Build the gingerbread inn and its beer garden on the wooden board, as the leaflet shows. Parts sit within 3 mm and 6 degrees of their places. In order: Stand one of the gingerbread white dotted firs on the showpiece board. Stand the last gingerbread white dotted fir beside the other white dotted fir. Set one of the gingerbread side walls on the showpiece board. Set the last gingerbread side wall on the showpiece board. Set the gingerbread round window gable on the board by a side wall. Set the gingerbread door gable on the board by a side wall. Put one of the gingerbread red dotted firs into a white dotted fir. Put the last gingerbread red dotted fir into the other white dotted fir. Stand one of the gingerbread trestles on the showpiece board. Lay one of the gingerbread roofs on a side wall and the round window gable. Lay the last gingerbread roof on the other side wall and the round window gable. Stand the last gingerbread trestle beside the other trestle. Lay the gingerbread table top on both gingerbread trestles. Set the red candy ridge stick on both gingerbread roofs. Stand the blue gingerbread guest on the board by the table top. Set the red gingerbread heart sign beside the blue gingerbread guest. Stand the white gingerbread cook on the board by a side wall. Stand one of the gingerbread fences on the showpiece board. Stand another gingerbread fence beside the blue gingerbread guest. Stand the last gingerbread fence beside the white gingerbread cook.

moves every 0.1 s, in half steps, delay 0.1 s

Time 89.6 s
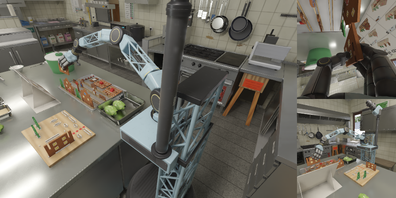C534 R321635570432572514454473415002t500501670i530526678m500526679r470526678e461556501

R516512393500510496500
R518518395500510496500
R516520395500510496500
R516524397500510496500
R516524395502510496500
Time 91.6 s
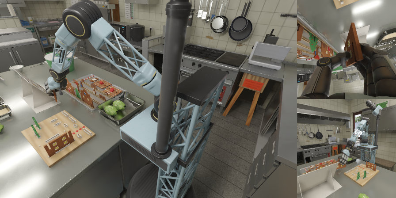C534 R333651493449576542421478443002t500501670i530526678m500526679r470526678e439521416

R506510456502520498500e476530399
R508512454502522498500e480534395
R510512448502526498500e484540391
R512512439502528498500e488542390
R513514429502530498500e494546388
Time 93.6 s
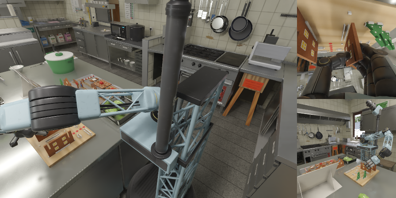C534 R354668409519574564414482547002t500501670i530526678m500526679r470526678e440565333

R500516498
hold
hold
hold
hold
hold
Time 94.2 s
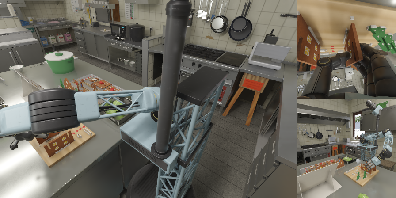C534 R355671408521574564414483548002t500501670i530526678m500526679r470526678e439567332

hold
R500500500498502498500
R500502498498504496500
R498508498498504496500
R498514498
R500516500
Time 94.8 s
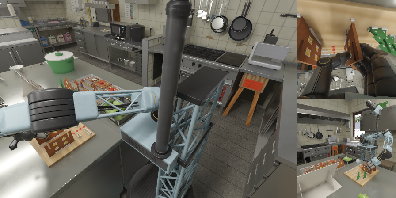C534 R354672407524575562415485550002t500501670i530526678m500526679r470526678e437568334

R502514502
hold
hold
hold
R500506496500500498500
hold
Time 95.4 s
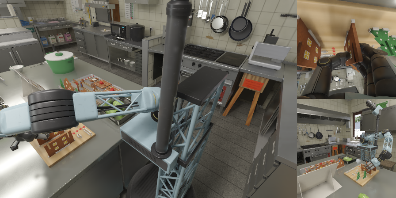C534 R355674408524575562415485551002t500501670i530526678m500526679r470526678e437569334

hold
R498496496
R498488496
R500484498
R502482502
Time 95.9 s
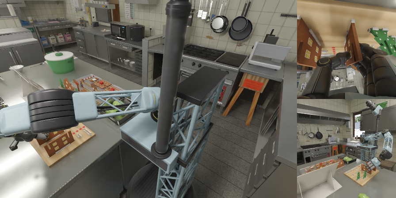C534 R354673407524575562415486551002t500500670i530526678m500526679r470526678e437569335

hold
R500496500
hold
hold
hold
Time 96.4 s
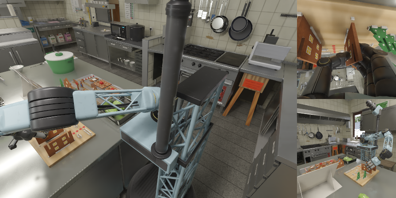C534 R354670407525574562415486551002t500500670i530526678m500526679r470526678e437567335

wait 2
R500500500502500500500
R500504502504500498500
R500512500504500498500
R500516500
R500516500502500500500
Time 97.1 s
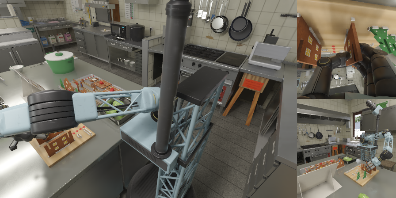C534 R354672407525573564415486550002t500500670i530526678m500526679r470526678e437569334

R500512502
hold
hold
R502500500
hold
R500500500
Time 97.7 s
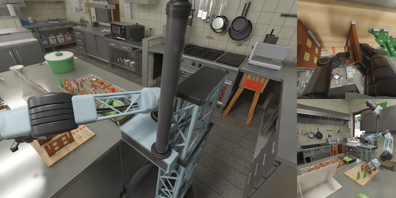C534 R354674408525572564415485550002t500500670i530526678m500526679r470526678e436572334

hold
hold
Rt500491505i500505500m500505500r500505500
Rt500486506i500505499m500505499r500505499
Rt500484507i500504499
Rt500492503i500506500m500506500r500506500
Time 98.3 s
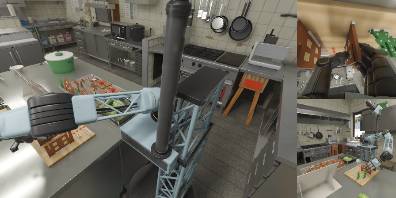C534 R354674408525572564415485550011t500495673i530528678m500529678r470529678e436572334

Rt500500499i500507500m500507500r500507500
Rt500504498r500505501
Rm500503500
Rr500501500
Rt500502499
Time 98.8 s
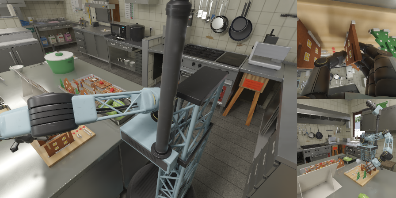C534 R354674408525572564415485550023t500491675i530536678m500536678r470536678e436572334

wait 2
R500484500
R500464500
R502438502e514468499
R502422508498498500500e518456501
R501432534494486498500e519440513
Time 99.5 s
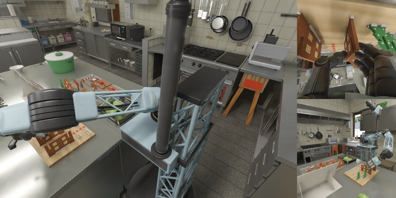C534 R354667408525572564415485550022t500491674i530536678m500536678r470537678e438567334

R503454566490474496500
R505478582488468494500
R505490582486466495500
R505496580486464495500
R505494578486464497500
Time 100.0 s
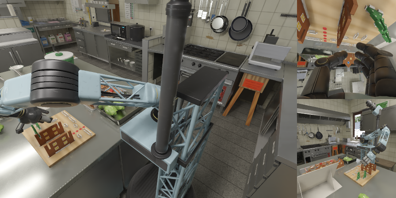C534 R355656424514578561405493531022t500491674i530537678m500536678r470537678e441550343

R507496576486464497500
R509496574486466497500
R511494572486466497500
R511494570486466497500
R513494570486466497500
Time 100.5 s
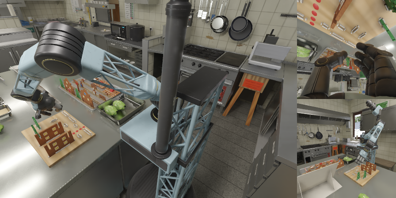C534 R356656444499585552400500498022t500491674i530537678m500536678r470537678e442532362

R515494569486466495500e512444600
R519492571484466495500e512452598
R521490575482466495500e512460598
R523490577482468495500e512466596
R525490579482470495500e512474594
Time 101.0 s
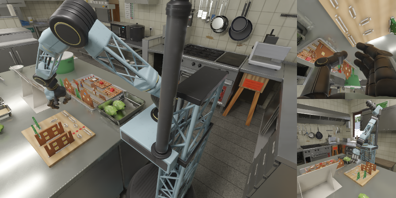C534 R360654463489592538406502466022t500491674i530537678m500536678r470537678e444518388

R527488583480472495500e512480594
R531486587480474495500e508488590
R536484593478474493500e503496586
R538482599478472493500e495506582
R540482597478472493500e495512584
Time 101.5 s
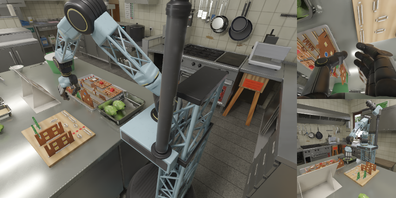C534 R368651486487598517419500442022t500491674i530537678m500536678r470537678e446514412

R538482589478474493500e499512588
R535484581482476495500e503512588
R533490573484480495500e503516578
R528498557488484494500e498518562
R517508537492490496500e496516542
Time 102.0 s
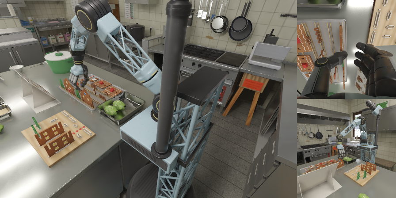C534 R377647509492600497434492425022t500491674i530537678m500536678r470537678e446517434

R509512520e495512524
R504508506498498500500e498506510
hold
hold
R500500500
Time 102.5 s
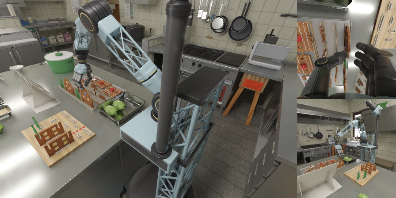C534 R380648514493599492438490422022t500491674i530537678m500536678r470537678e445520440

hold
hold
R500512500
R500526500500502500500
R500544500
R500554500
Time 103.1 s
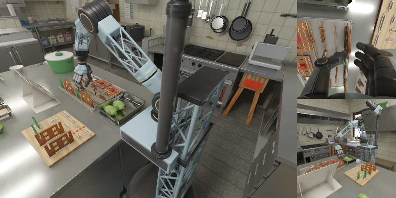C534 R380651514493599492438490422022t500491674i530537678m500536678r470537678e444521441

R502556500
R500546500e482520505
R496528494
R492512488
R496502492
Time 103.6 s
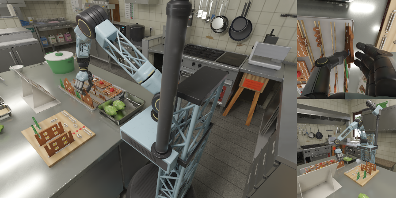C534 R380664514494599492438490423022t500491674i530537678m500536678r470537678e439527443

hold
hold
hold
Ri500496501m500496501r500496501
hold
Ri500496501m500496501r500496501
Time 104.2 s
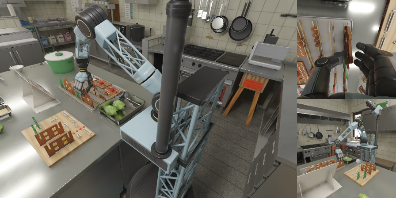C534 R379664513493599492437490423021t500491674i530536678m500536678r470536678e439526443

Ri500496501m500496501r500496501
Ri500496501m500496501r500496501
Ri500496501m500495501r500495501
Ri500495501m500494500r500494500
Ri500494500m500493500r500493500
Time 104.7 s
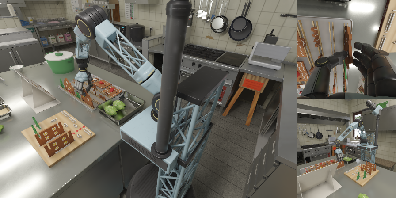C534 R379664513493599492437490423015t500491674i530530679m500530680r470530680e439526443

Ri500493499m500493499r500493499
Ri500493499m500493499r500493499
Ri500493499m500493499r500493499
Ri500493499m500493499r500493499
R500498500i500494499m500493499r500493499
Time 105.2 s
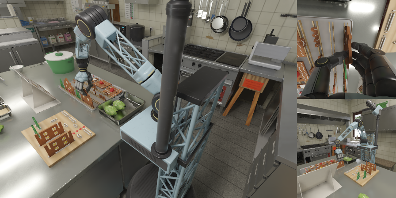C534 R379664513493599492437490423006t500491674i530521679m500520679r470520679e439526443

R500490500t500501499i500493499m500492498r500493498
R500480500i500493499m500491498r500492498
R500464494t500504498i500493498m500491497r500491497
R498456488t500506498i500492498r500491497
R497464484t500509497i500493497m500494497
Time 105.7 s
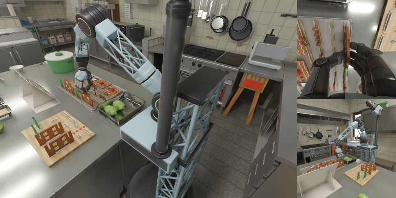C534 R379660512493599492437490423004t500488675i530515679m500515679r470515678e441524442

R497476486
R500488492
hold
R500500500
hold
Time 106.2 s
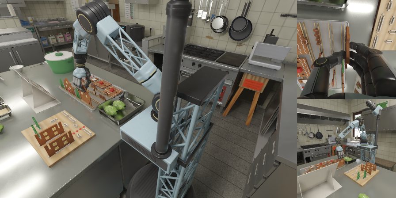C534 R378654509493599492437490423003t500488675i530515679m500514678r470514678e443521439

R500498498
R497490486
R495480470502500500500
R492468444e510476452
R487462420502498498500
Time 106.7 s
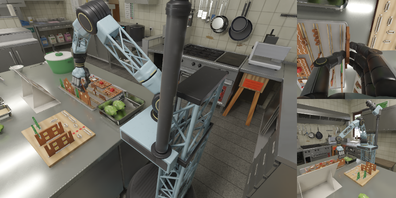C534 R378652506493600493437490423003t500488675i530515679m500514678r470514678e444519437

R482464407
R482468405502500498500
R482470403
R484470399500500498500e520478439
R482470399500500498500e518482437
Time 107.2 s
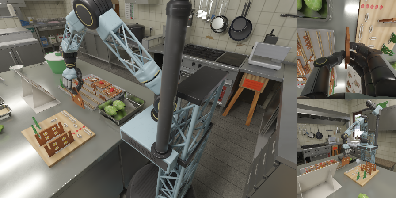C534 R374643482494600495438492422003t500488675i530515679m500514678r470514678e450511420

R482472401
R482472403502498498500
R484472401
R482472399500500498500
R482472401500500498500e516492449
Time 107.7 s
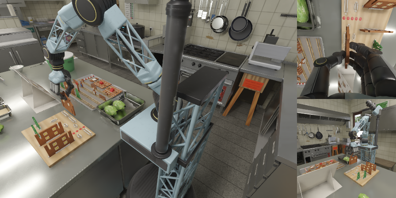C534 R369635454495600496438494422003t500488675i530515679m500514678r470514678e456506405

R482472403502500498500
R482472399
R482472401500500498500
R482474403500498498500
R482478401502498498500e510502458
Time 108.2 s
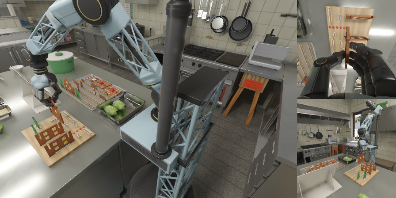C534 R364628427497600497438496422003t500488675i530515679m500514678r470514678e462503393

R482484399e506506454
R482498403500500498500
R485510413500500498500
R489528434
R492538458
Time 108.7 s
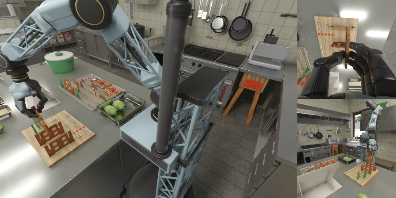C534 R360626400499600499438498421003t500488675i530515679m500514678r470514678e463505382

R497536480
R498526494500500500500
hold
R502502500
hold
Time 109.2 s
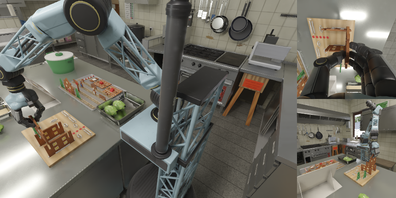C534 R358634394499600499438499421003t500488675i530515679m500514678r470514678e459508379

hold
hold
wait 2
R498506500500498502500
R498514498498496502500
R498518498e492508494
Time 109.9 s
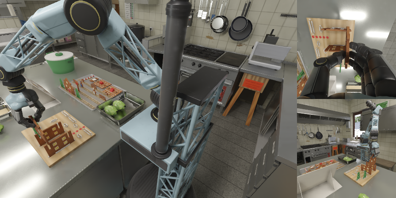C534 R358634394498600499439498421003t500488675i530515679m500514678r470514678e459508379

R500516500
R502510500
hold
hold
hold
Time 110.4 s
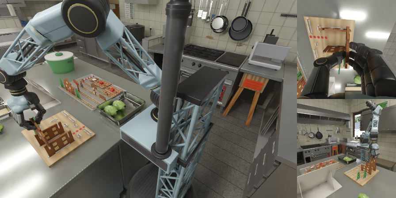C534 R358638394498600498440497420003t500488675i530515679m500514678r470514678e458509378

R500498500
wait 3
R500508500
R500518502
R500530502
R500536500
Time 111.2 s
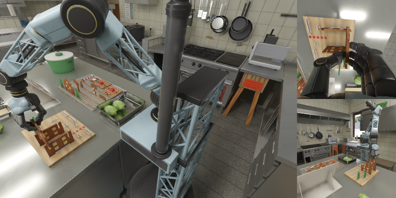C534 R358640394498600498440497420003t500488675i530515679m500514678r470514678e457510378

R502536500
R500530502
R500520502
R502514500
R502508500
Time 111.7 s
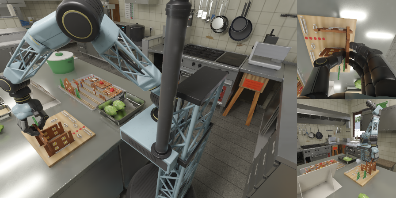C534 R358648394498600498440497420003t500488675i530515679m500514678r470514678e453513378

hold
Rt500507497i500500499m500501500r500502500
Rt500510496r500503501
Rt500512494i500499498m500500499r500503500
Rt500513495i500496498m500497499
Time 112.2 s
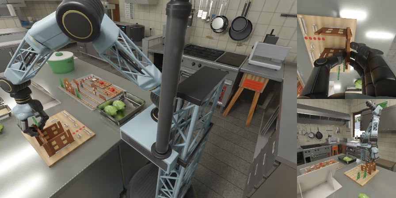C534 R358649394498600498440497420004t500490675i530517679m500517679r470517679e453513378

Rt500512495i500492498m500494498r500498499
Ri500492498m500492498r500494499
hold
hold
R500494500t500500499i500495499m500496499r500496499
R500488500i500493499m500494499r500494498
